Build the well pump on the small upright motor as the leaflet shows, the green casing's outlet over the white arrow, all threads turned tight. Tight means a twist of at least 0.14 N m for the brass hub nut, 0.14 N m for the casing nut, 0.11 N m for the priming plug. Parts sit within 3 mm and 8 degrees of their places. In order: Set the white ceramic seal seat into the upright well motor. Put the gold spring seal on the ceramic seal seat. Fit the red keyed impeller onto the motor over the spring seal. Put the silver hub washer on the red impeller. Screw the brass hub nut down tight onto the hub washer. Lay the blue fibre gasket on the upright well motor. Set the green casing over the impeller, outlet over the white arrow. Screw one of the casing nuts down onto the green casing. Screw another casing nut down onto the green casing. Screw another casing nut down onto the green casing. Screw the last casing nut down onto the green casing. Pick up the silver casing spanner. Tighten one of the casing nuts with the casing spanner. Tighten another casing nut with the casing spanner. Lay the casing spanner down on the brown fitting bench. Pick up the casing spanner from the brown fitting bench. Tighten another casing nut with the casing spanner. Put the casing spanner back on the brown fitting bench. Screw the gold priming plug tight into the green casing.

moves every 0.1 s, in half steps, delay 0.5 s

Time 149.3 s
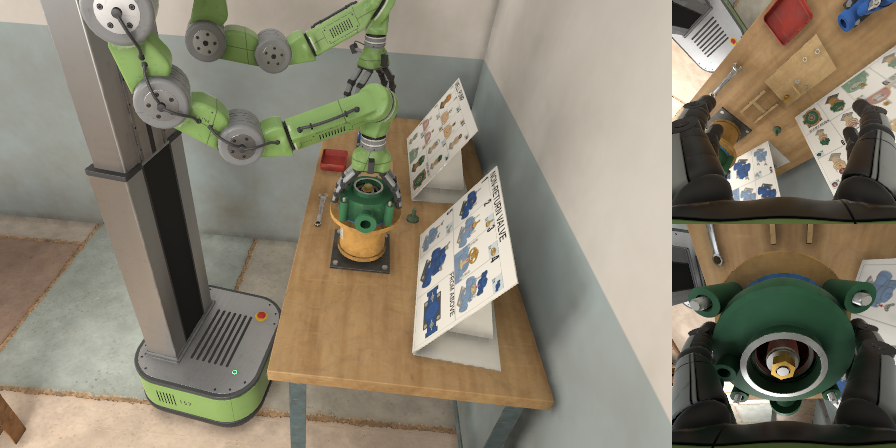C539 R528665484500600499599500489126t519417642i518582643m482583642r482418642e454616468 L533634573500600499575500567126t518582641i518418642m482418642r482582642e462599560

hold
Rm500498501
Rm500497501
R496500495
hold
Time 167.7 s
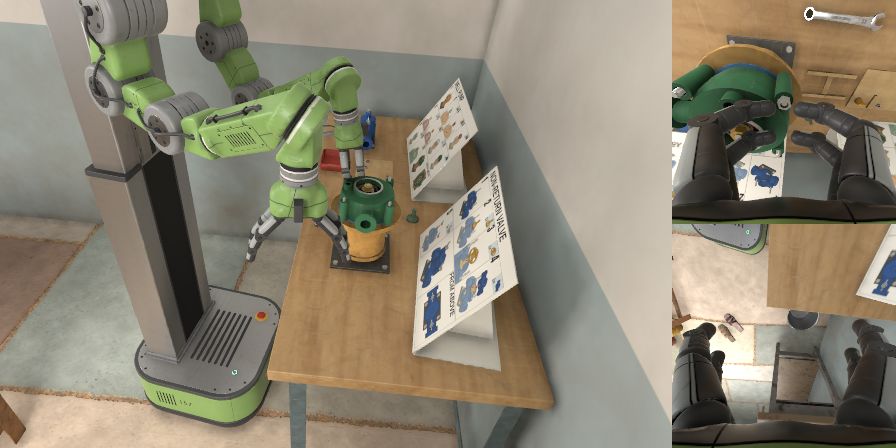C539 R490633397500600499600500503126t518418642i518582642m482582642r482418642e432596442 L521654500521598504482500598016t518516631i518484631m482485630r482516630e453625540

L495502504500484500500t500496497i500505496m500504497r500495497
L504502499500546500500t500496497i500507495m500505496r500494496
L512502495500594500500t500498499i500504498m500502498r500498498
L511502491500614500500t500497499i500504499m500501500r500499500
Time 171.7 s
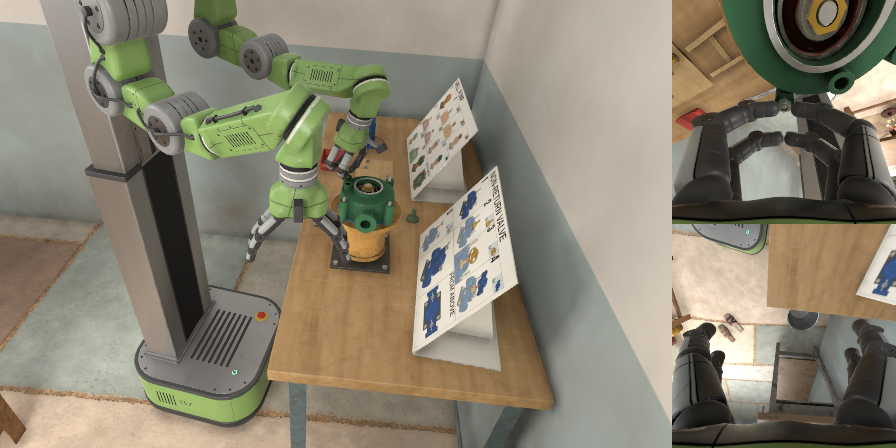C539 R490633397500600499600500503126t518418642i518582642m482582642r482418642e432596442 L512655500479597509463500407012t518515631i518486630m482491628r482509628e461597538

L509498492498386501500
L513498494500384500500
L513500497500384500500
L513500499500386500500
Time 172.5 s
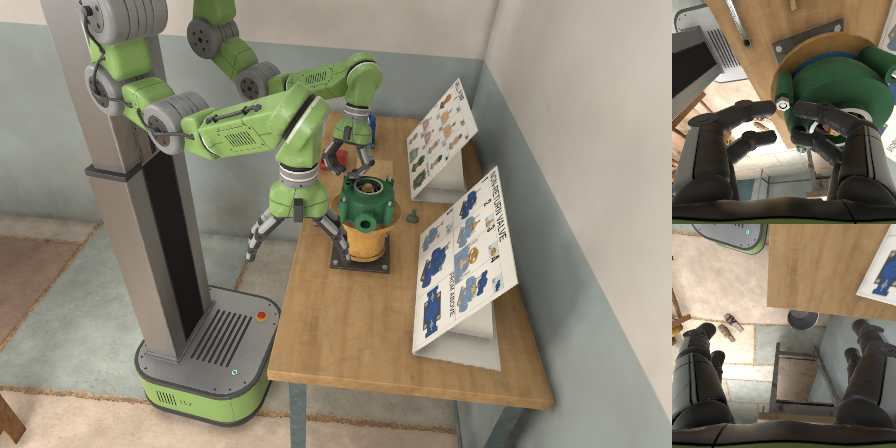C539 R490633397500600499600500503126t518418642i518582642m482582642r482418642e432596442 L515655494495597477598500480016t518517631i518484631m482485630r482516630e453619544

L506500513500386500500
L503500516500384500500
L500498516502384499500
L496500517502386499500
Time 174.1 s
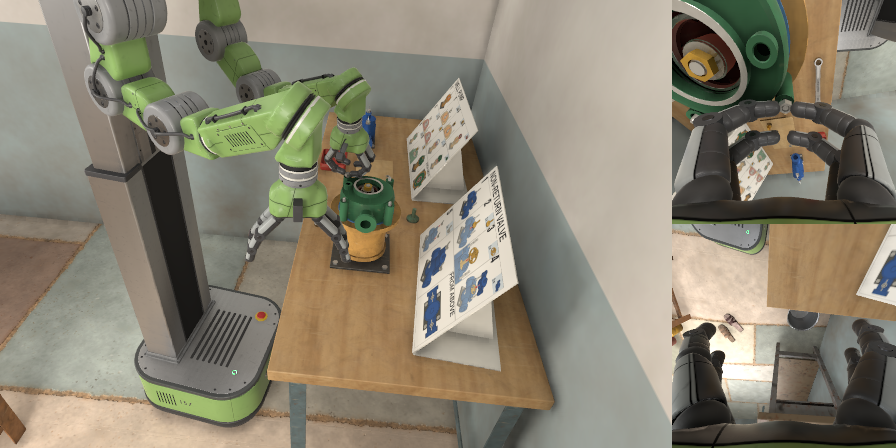C539 R490633397500600499600500503126t518418642i518582642m482582642r482418642e432596442 L518656503509597524407500538008t518513630i518489630m482490629r482510629e455619537

L501502489497616500500i500509495m500504498r500496498
L498502489500616500500t500493496i500510495m500505498r500495498
L494502490500616500500t501492496i500511495
L492502491499616498500i500512494m500506497r500494497
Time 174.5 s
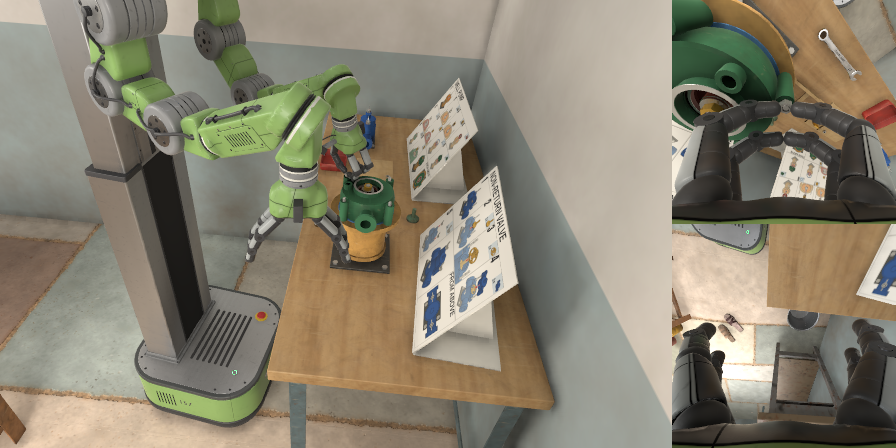C539 R489633397500600499600500503126t518418642i518582642m482582642r482418642e432596442 L520656500523597509466499594008t518513631i518489630m482493628r482507628e450623542

L489502494499616498500t500492495r500493496
L486502496499616498500t500492496r500494497
L486502499498616501500t500493496i500511495m500505497r500495497
L486502502498616501500t500494496r500496497
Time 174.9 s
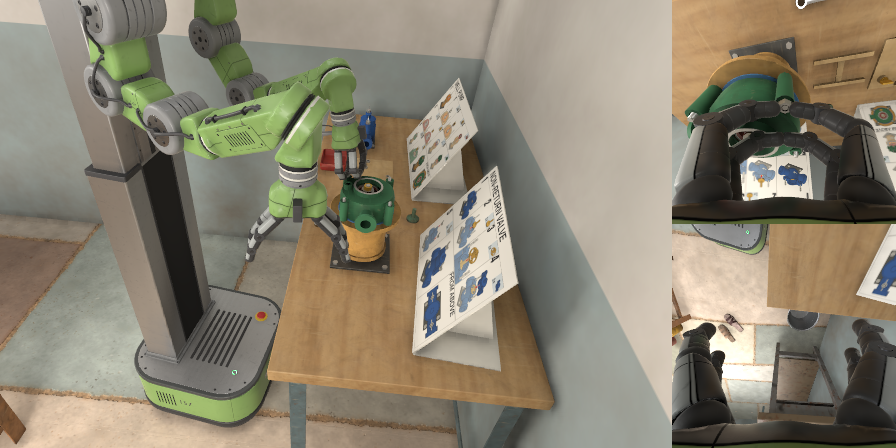C539 R489633397500600499600500503126t518418642i518582642m482582642r482418642e432596442 L520656496521597488550500587007t518512630i518488630m482494628r482506628e448623545

L487502506499618498500t500495497i500510496m500503498r500497498
L487502509499618498500i500509496
L489502512500616500500
L492502512498616501500m500502499
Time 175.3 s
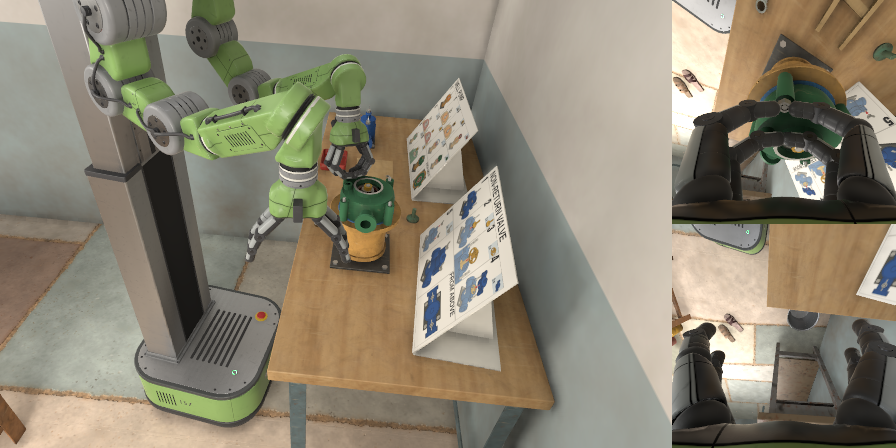C539 R489633397500600499600500503126t518418642i518582642m482582642r482418642e432596442 L517656494504597475598500518007t518512630i518488630m482494628r482506628e452619545

L495502515498616501500t500496498
L496502517500618500500
L500504518500616500500m500503499
L505502517500616500500
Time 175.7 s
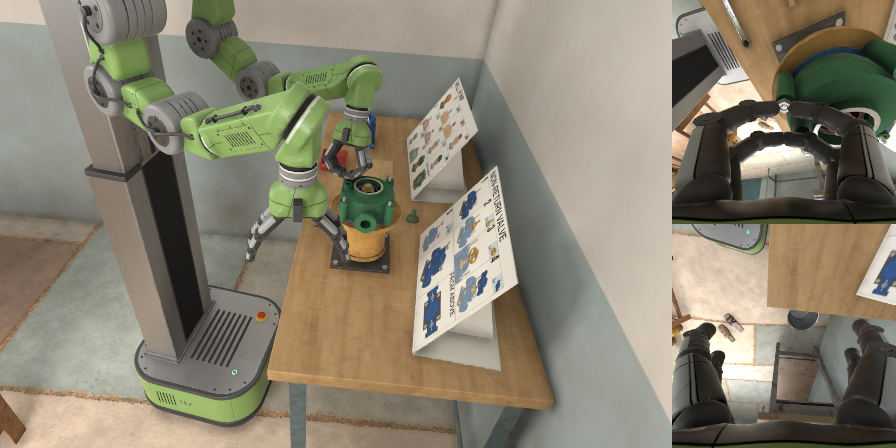C539 R489633397500600499600500503126t518418642i518582642m482582642r482418642e432596442 L513656495484597481577500436007t519511630i518488630m482494628r482506628e458611542

L506502516500618500500
L508504515501610502500i500510495m500503498
L505504509501568502500
Lt500494497m500504498
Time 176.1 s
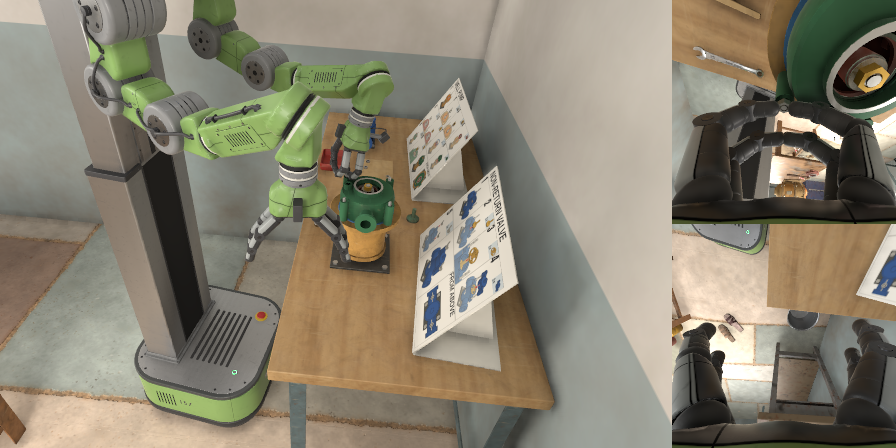C539 R489633397500600499600500503126t518418642i518582642m482582642r482418642e432596442 L511656499475597500500500400007t519511630i518488630m482494628r482506628e462599538

Li501511495r500496498
Li501511495
Lt500495498i500508496m500503498r500497498
L500502503t500498499i500503499m500501499r500499499
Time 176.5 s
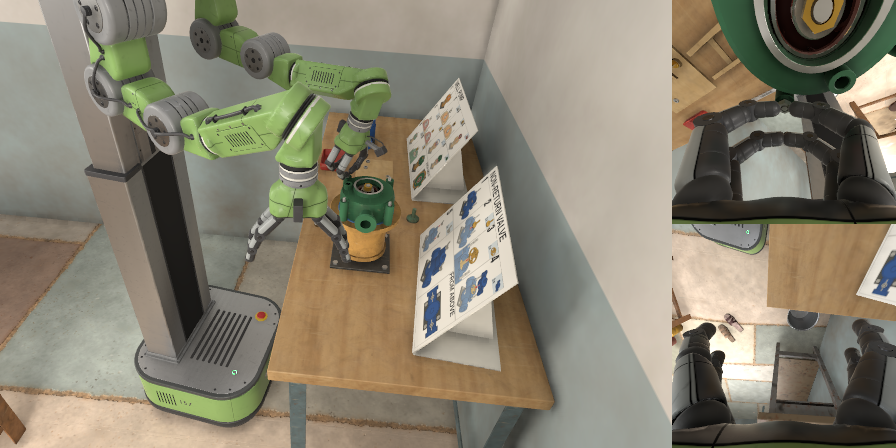C539 R490633397500600499600500503126t518418642i518582642m482582642r482418642e432596442 L513656502482597518428500431007t519512630i518488630m482494628r482506628e461593535

L498500501501492502500t500501500i500499500m500499500r500501500
L495496497501452502500t500502500
L493492492500408500500t500503500i500498500m500498500r500502500
L494494490500388500500t500503500i500497500m500497500r500503500
L494496490500386500500i500497500m500494501r500506501
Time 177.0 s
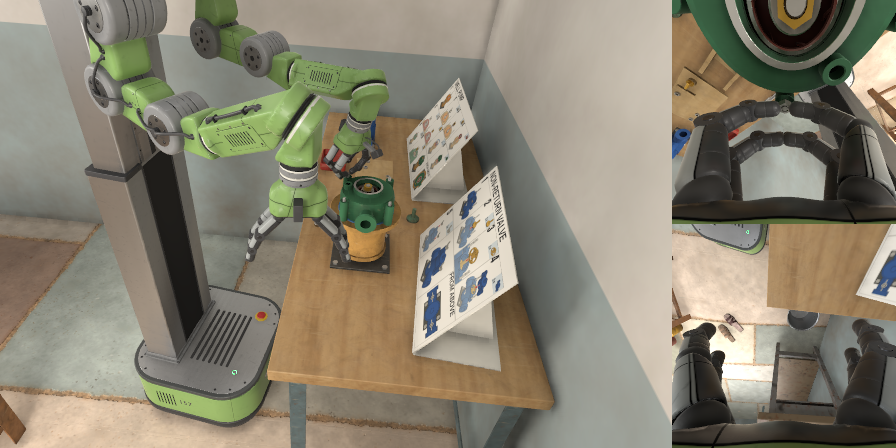C539 R490633397500600499600500503126t518418642i518582642m482582642r482418642e432596442 L513656502483597519425500434007t519512630i518489630m482494628r482506628e461593535

L495498488500386500500m500494502r500506502e490536519
L498500489500386500500m500495502r500505502
L504500489500384503500m500497502
L509498489498384501500i500499501m500498501r500502501
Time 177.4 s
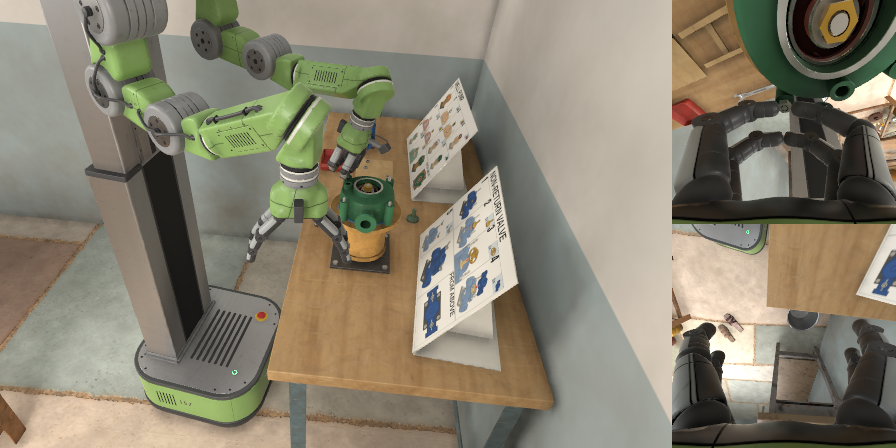C539 R490633397500600499600500503126t518418642i518582642m482582642r482418642e432596442 L512655500475597507473500404012t519515630i518487630m482492628r482509628e462597537

L512500492500386500500
L510500494500386500500m500499500
L511498498498384501500
L511498501498384501500
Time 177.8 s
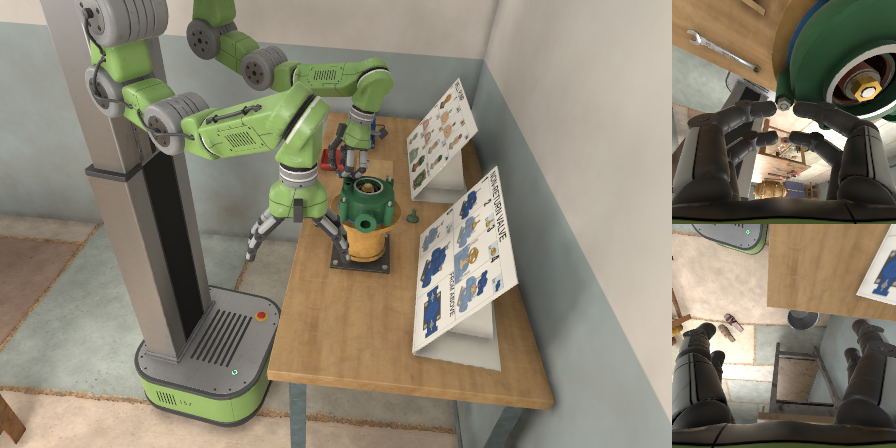C539 R490632397500600499600500503126t518418642i518582642m482582642r482418642e432596442 L512655496478597485557500418015t519516630i518485630m482486630r482515630e459607542

L511498504500386500500
L512498505500386500500
L511500509499384498500
L511500512500384497500
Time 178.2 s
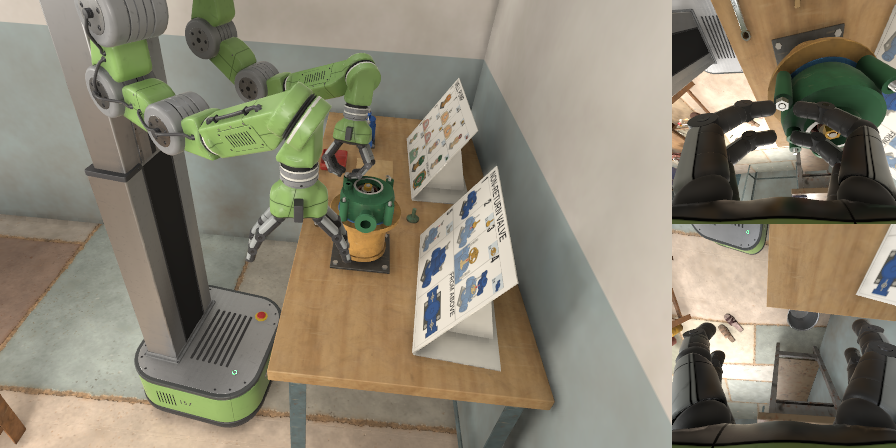C539 R490633397500600499600500503126t518418642i518582642m482582642r482418642e432596442 L516655494497596474600500490016t519516630i518484631m482484630r482516631e452618545

L506500513500384500500
L503498516500384500500
L500498516500386500500
L498500515500386500500
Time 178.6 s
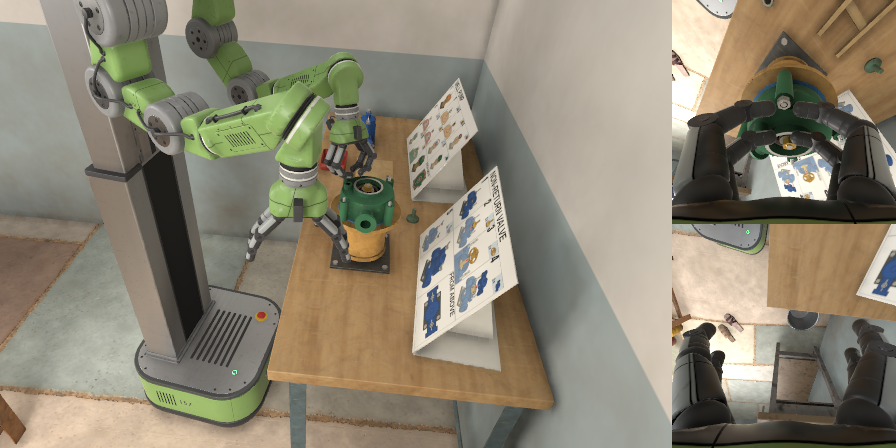C539 R490633397500600499600500503126t518418642i518582642m482582642r482418642e432596442 L519655495519596481572500570016t519516630i518484631m482484630r482516631e447623546

L493500514502386499500
L491502514502386499500t500497501i500503500m500503500r500497500e529476469
L489504512500384500500t500495501i500505500m500505500r500495500
L488506511500394500500t500495500i500505500r500495500
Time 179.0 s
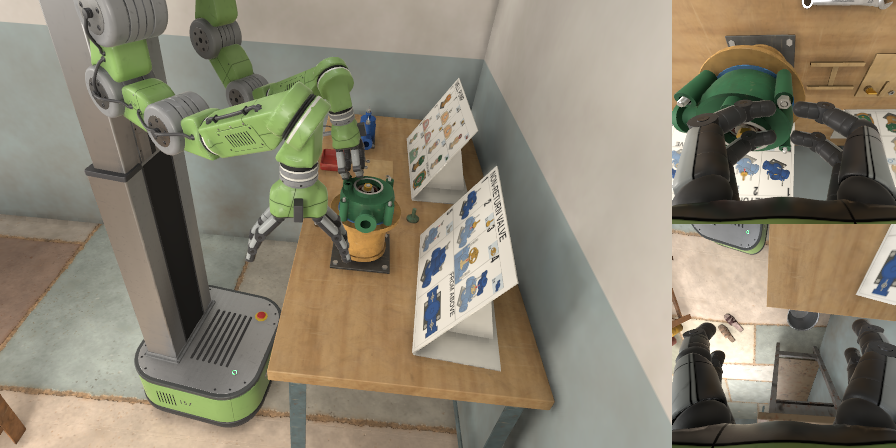C539 R490633397500600499600500503126t518418642i518582642m482582642r482418642e432596442 L521655499527596502492500600016t519516630i518484631m482484630r482516631e449624543

L491504508502434499500t500500499i500501499m500501500r500499500
L497502503500486500500t500496497i500506496m500506496r500494496
L504502499498546501500t500490494i500514491m500513491r500487491
L509500495500592500500t500488493i500517489m500516489r500484489
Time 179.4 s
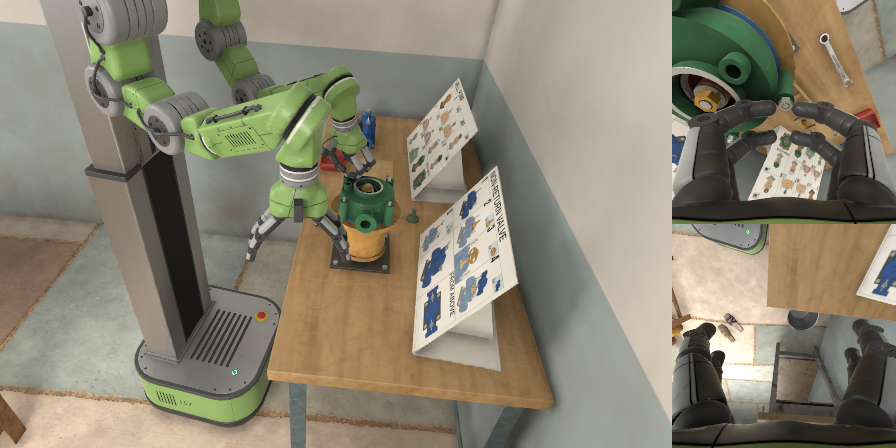C539 R490633397500600499600500503126t518418642i518582642m482582642r482418642e432596442 L519655502516596523418500558012t519514631i518486631m482486631r482513631e454620537

L509500492500612500500t500487492i500517489
L508500491500618500500t500486491i500519488m500514492r500486492
L505500490500618500500t500487492i500518490m500511494r500488494
L502502487499616498500t500488493i500516491m500510495r500490495
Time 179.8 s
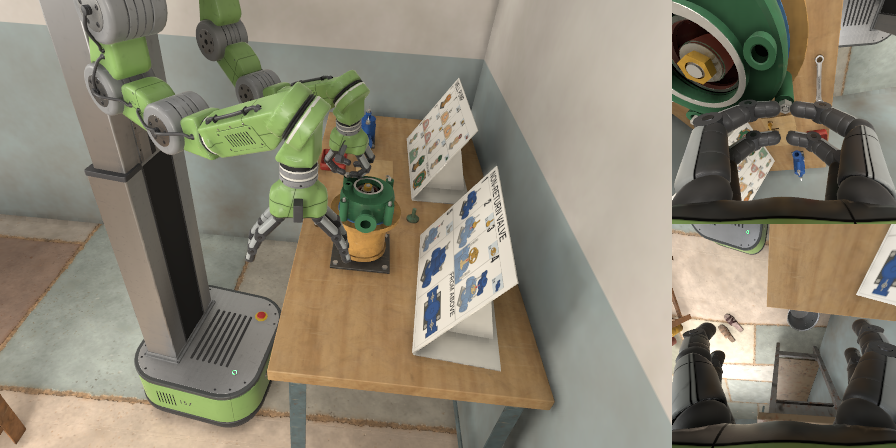C539 R490633397500600499600500503126t518418642i518582642m482582642r482418642e432596442 L518656503512596525411500546008t519513630i518489629m482493627r482507627e455619536

L499502487499614498500t500490494i500515492m500508496r500492495
L496502490500616500500t500491495i500512494m500506497r500494497
L494502490500616500500t500492496i500511495m500505498r500495498
L492502491499616498500t500493496i500510495m500504498r500496498
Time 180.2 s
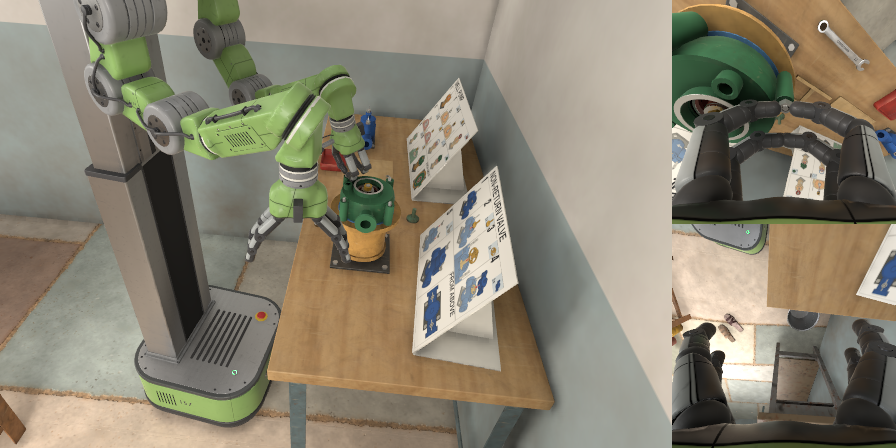C539 R489633397500600499600500503126t518418642i518582642m482582642r482418642e432596442 L520656500526596507477499597007t519512630i518489630m482494627r482505627e449623542

L489502494497614500500t500494496i500509496m500503499r500497498
L489502496498614501500t500494497i500508496m500502499r500498498
L486502499500616500500t500495497
L486502502499616498500i500508497r500498499
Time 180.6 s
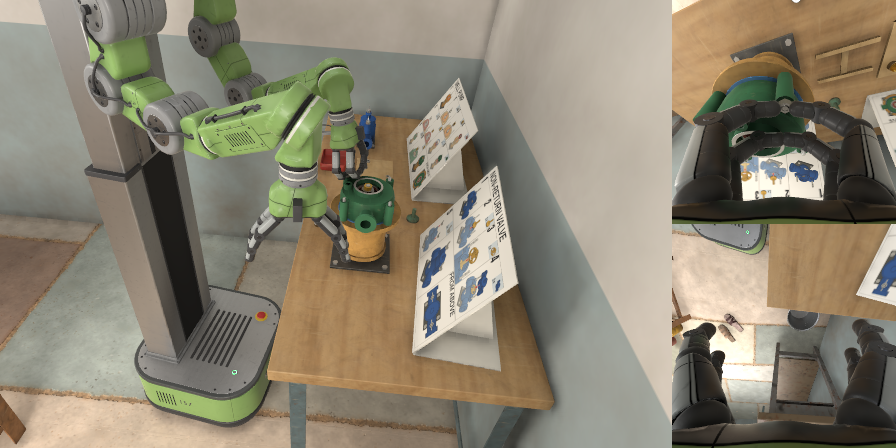C539 R489633397500600499600500503126t518418642i518582642m482582642r482418642e432596442 L519656496522596484560500580007t519512631i518489630m482494627r482506628e447624546

L487502506497616500500
L488502508498616501500
L489502512500616500500i500509496r500497498
L491502514500616500500
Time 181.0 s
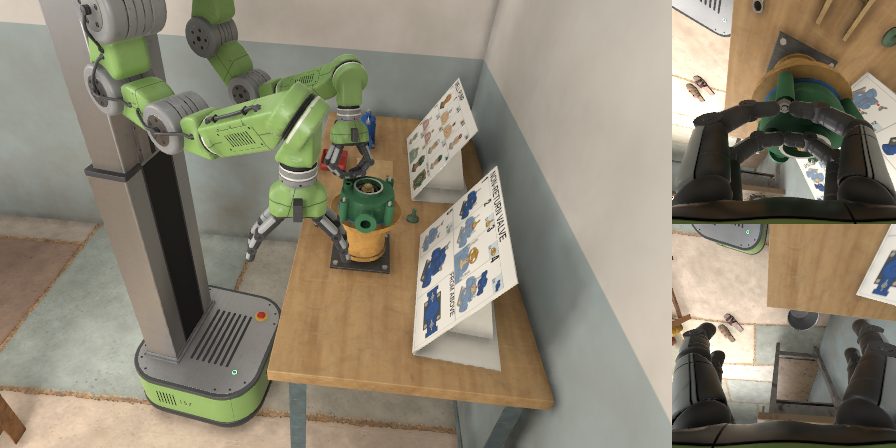C539 R490633397500600499600500503126t518418642i518582642m482582642r482418642e432596442 L516656494501596473600501507007t519512630i518488630m482494628r482506628e451620546

L493502514500616500500
L496502517498616501500
L499502517498616501500i500510495m500504498r500496498
L502502517500616500500t500495498i500511495
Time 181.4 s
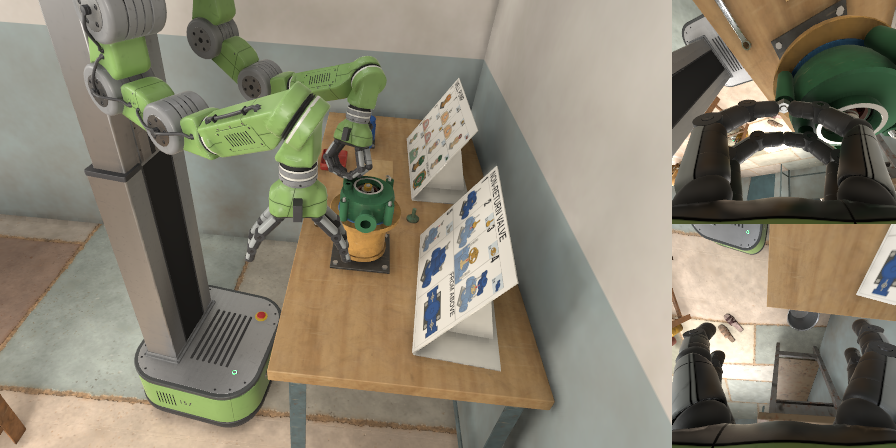C539 R489633397500600499600500503126t518418642i518582642m482582642r482418642e432596442 L513656496479596481569500428007t519511630i518488630m482494628r482506628e459611542

L505502514500616500500
L506502513501608502500
L504502510501568502500
L500504506501524502500
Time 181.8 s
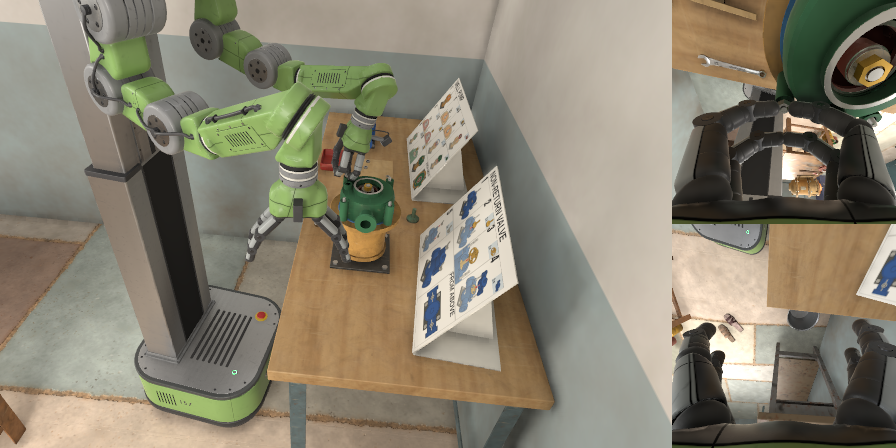C539 R490633397500600499600500503126t518418642i518582642m482582642r482418642e432596442 L511656499472596503489500401007t519511630i518488630m482494628r482506628e463599537

hold
L498504504500500500500
hold
hold
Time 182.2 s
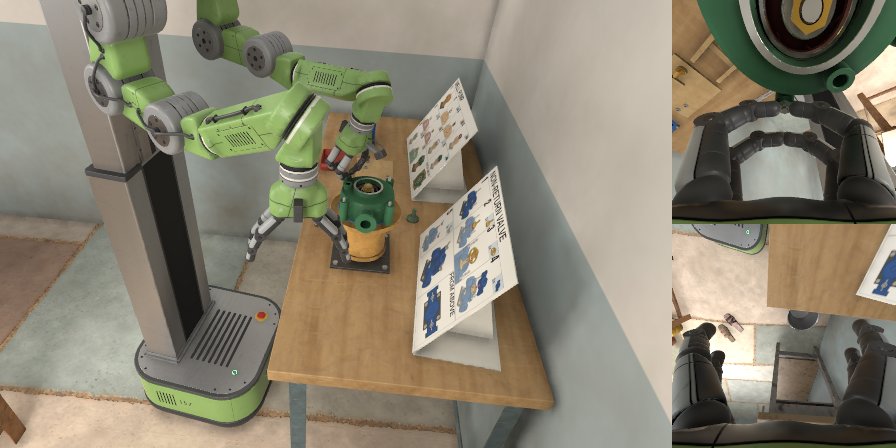C539 R490633397500600499600500503126t518418642i518582642m482582642r482418642e432596442 L513656502481596521426500432007t519512630i518488630m482494628r482506628e463592534

L498502504t500496498i500507497m500503499r500497499
L497500503501492502500t500499499i500503499m500501499r500499499
L493496498501450502500t500501500i500499500m500499500r500501500
L492492494501406502500t500502500
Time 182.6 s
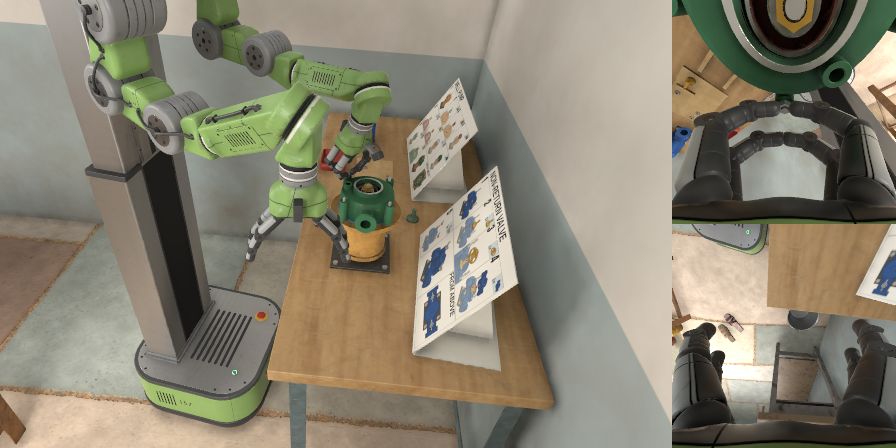C539 R490633397500600499600500503126t518418642i518582642m482582642r482418642e432596442 L513656502481596521425500434007t519512630i518488630m482494628r482506628e463592534

L492494491500388500500t500502500i500498500m500498500r500502500
L494496490502386499500t500504500i500496500m500494500r500505500e496532520
L495498488501386502500t500502500i500497500m500493501r500507501
L499498487500386503500m500494502r500506502
L505500490500384500500i500499500m500496502r500504502
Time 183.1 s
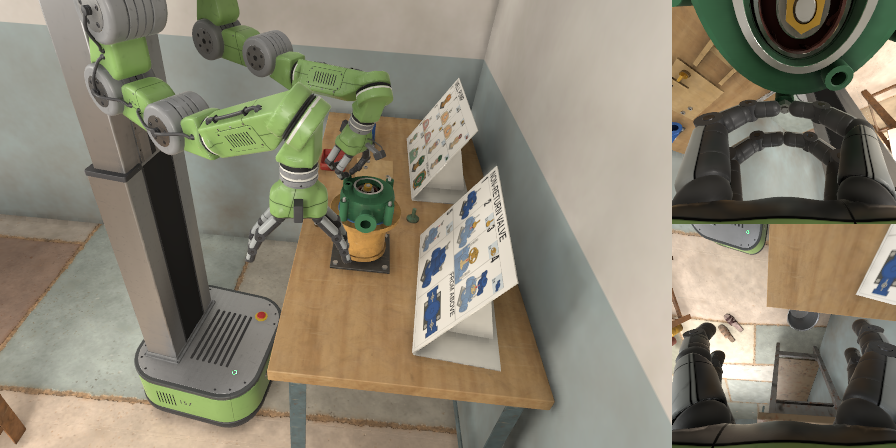C539 R490633397500600499600500503126t518418642i518582642m482582642r482418642e432596442 L513655501476596516444500417008t519513630i518488631m482493628r482507628e464594535

L508500491500384500500
L509500492500384500500
L512498495500386500500
L511498498500386500500r500501500
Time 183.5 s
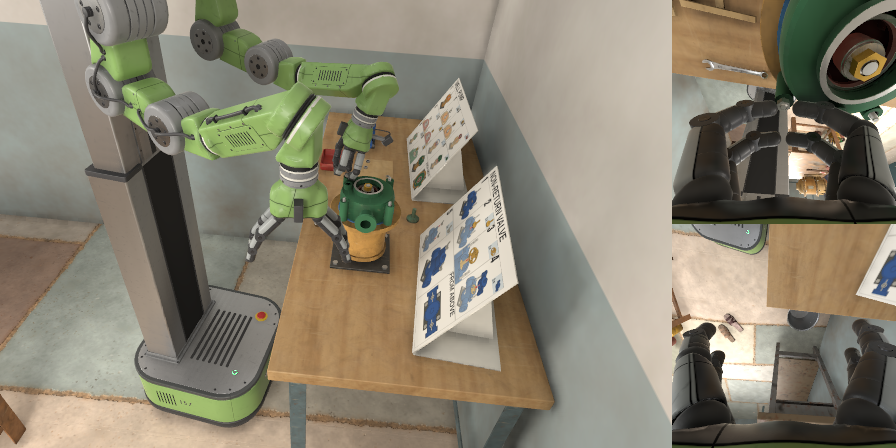C539 R490633397500600499600500503126t518418642i518582642m482582642r482418642e432596442 L512655497472596492527500404015t519516630i518485630m482487628r482512629e461603540

L513498499499384498500
L513498502499384498500
L511498506498384501500
L511500509500384500500
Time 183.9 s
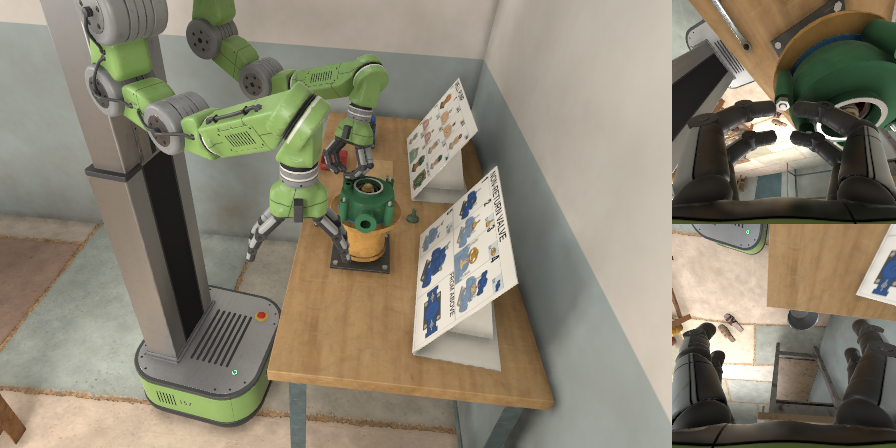C539 R490633397500600499600500503126t518418642i518582642m482582642r482418642e432596442 L514655495488596474591501459015t519516630i518484630m482485630r482515630e454616545

L509500511500384500500
L506500513499384498500
L503498516500386497500
L500498516502386499500
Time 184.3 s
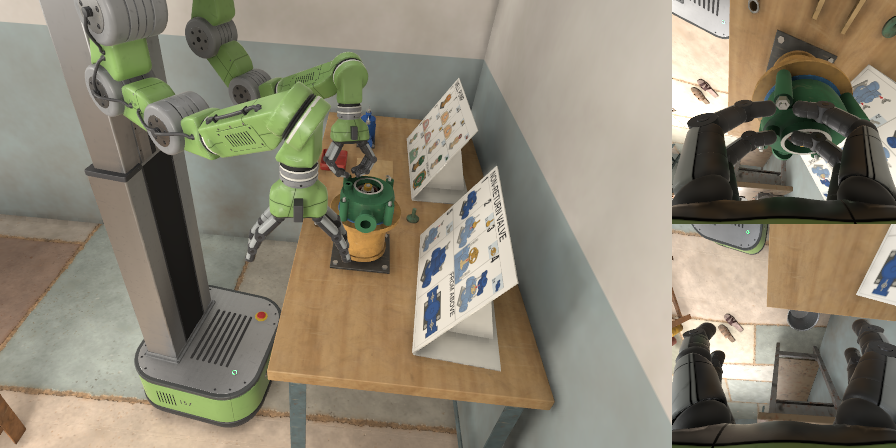C539 R490633397500600499600500503126t518418642i518582642m482582642r482418642e432596442 L518655495513596474590500543015t519516630i518484630m482484630r482516630e447623547

L498500515500384500500
L493500514500384500500
L491502514500384500500t500497500i500503500m500502500r500498500
L488504511502386499500t500495500i500505500m500504500r500495500
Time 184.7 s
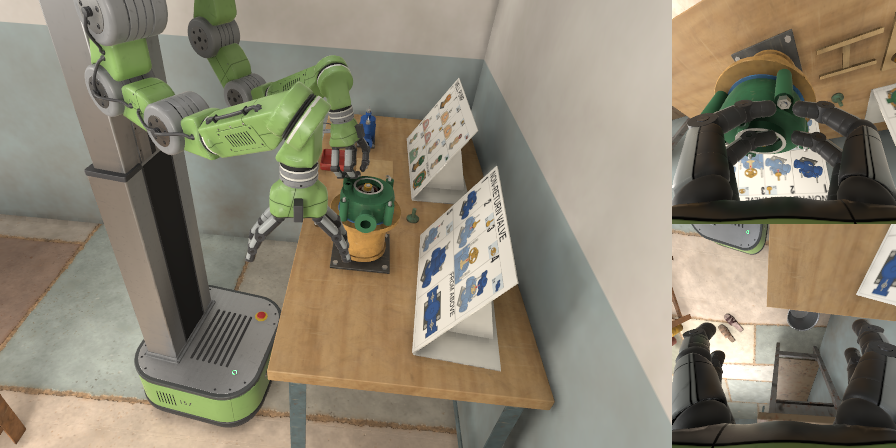C539 R490633397500600499600500503126t518418642i518582642m482582642r482418642e432596442 L520655498529595493525500597015t519516630i518484630m482484630r482516630e446625545

L489504509502394499500
L492504507500434500500t500501500i500504500m500504500r500495500
L498502504500486500500t500496497i500506497m500505497r500495497
L503502500500546500500t500492495i500511493m500510494r500491494
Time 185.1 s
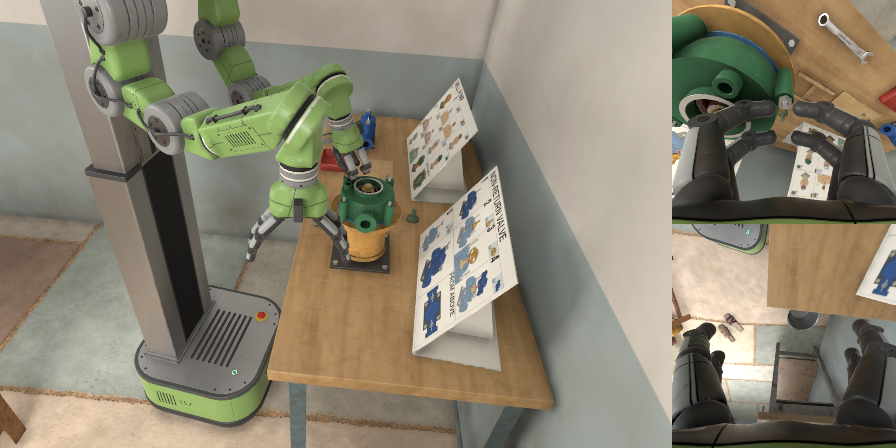C539 R490633397500600499600500503126t518418642i518582642m482582642r482418642e432596442 L520655501524595518442500581015t519516630i518484630m482484630r482516630e452622538

L507502496500592500500t500493497i500508495m500507496r500494496
L509502495500612500500t499491496i500510494m500506497r500494497
L508502493500618500500i500511495m500505498
L505502490500618500500t500491495i500512494m500506497r500494497
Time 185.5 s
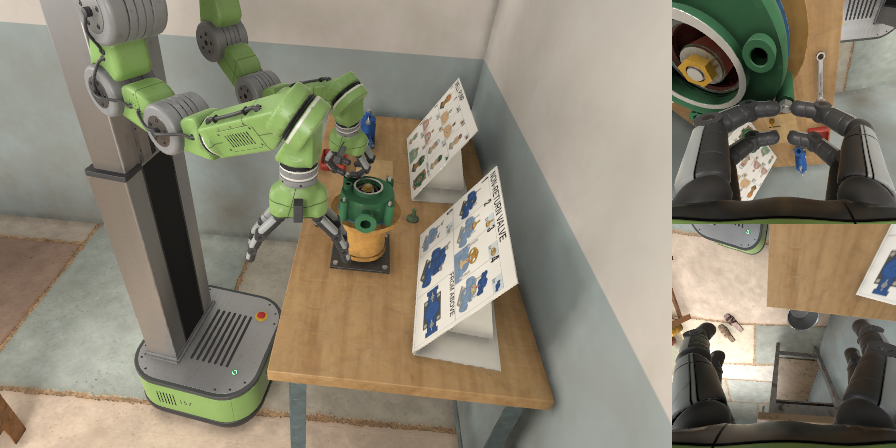C539 R490633397500600499600500503126t518418642i518582642m482582642r482418642e432596442 L518656503510595529405500532009t519514631i518489630m482489630r482511630e456617535

L504502489500618500500i500513493m500507497r500493497
L501502489500620500500t500490494i500514492m500508496r500492496
L498502489499618498500m500507496
L494502490499618498500t500492495i500513493m500506496r500494496
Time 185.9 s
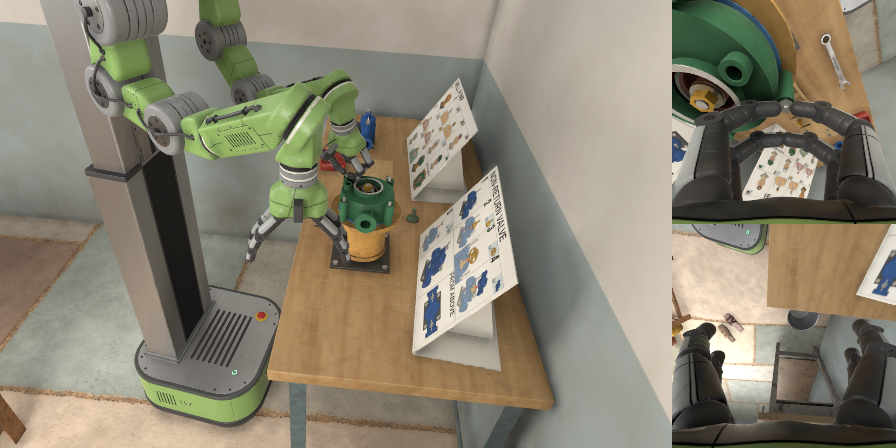C539 R489633397500600499600500503126t518418642i518582642m482582642r482418642e432596442 L520656501525595517445500584007t518513630i518489630m482494627r482506627e450623541

L492502491499618498500t500492496i500512494m500505497r500495497
L491502492499618498500t500493496i500511494m500504497r500496497
L489502496499618498500i500510495m500503498r500496498
L489502499499618498500t500494497r500497498
